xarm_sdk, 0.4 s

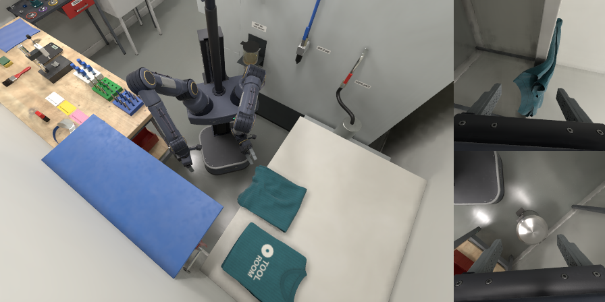R 425 -268 949, 6 6 -100, 99 7 7, 90. L 457 107 843, 97 21 -15, 13 12 98, 90. Base. Camera 908 -123 2055, -42 6 -91, 22 97 -3
right.set_servo_cartesian([424.6, -267.7, 949.1, 176.1, -3.2, 94.5])
right.set_gripper_position(692)
left.set_servo_cartesian([456.8, 106.7, 843.3, 98.6, 5.1, 102.9])
left.set_gripper_position(697)
base.move(0.0, 0.0, 0.0)

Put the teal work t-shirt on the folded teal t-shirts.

right.set_servo_cartesian([480.3, -208.8, 912.2, 165.1, -9.9, 96.7])
left.set_servo_cartesian([456.8, 106.8, 843.3, 98.7, 5.2, 102.9])
base.move(-0.1, 0.1, 0.0)
